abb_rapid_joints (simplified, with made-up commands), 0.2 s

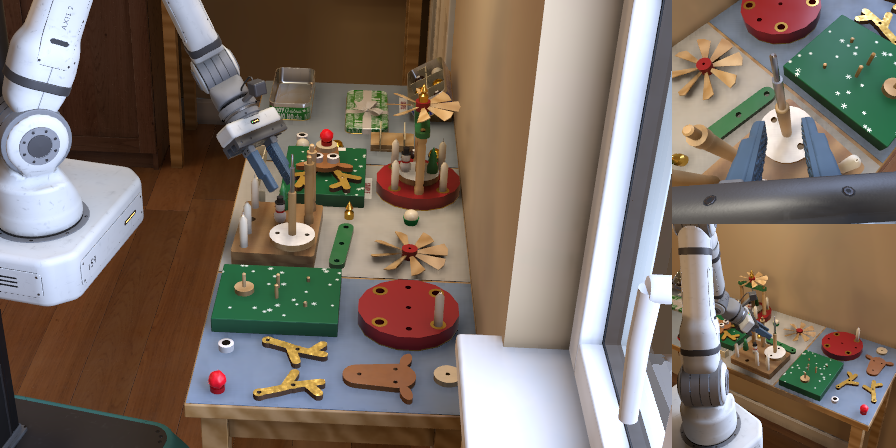R joints -45 17 140 -83 44 -32, 437 156 136, 63 -36 -69, -50 -87 0, 30. Torso joints 437. Camera 940 -1465 1052, -21 84 -51, 97 25 2
MoveAbsJ [-44.8,17.3,139.9,-82.6,44.5,-31.9], v10, fine, tool0;
g_MoveTo 29.8;
Set_torso [436.6];

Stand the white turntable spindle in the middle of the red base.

MoveAbsJ [-44.8,18.1,139.6,-82.4,44.9,-31.8], v20, fine, tool0;
